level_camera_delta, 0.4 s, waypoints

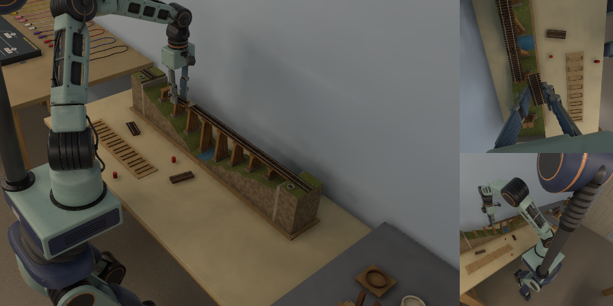R -119 905 1486, 1 100 0, -66 0 -75, 30. Base. Camera 1112, 4 61 79, 100 -6 0

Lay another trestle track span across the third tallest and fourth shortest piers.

R519512549500515500470 B500500500
